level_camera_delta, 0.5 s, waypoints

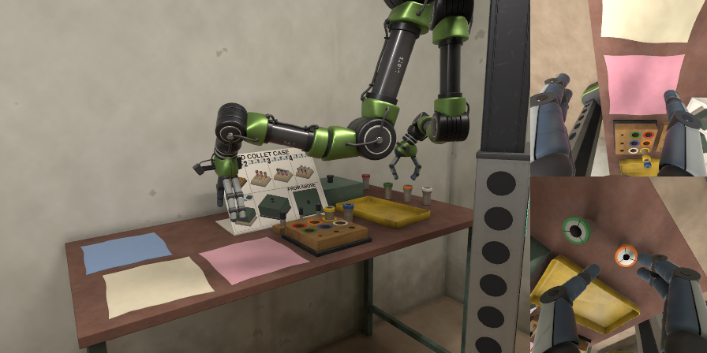R 585 359 1636, -1 100 0, 99 1 -16, 51, tips 0 -35 145, 12 34 146, -12 34 147. L -109 281 980, 0 100 0, -40 0 92, 126, tips 0 75 145, 12 -74 147, -12 -74 147. Base. Camera 474, -1 20 98, 100 4 0

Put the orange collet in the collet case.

R511553498500503499501t500500500i500500500m500501500 L500500501500500500500 B500500500
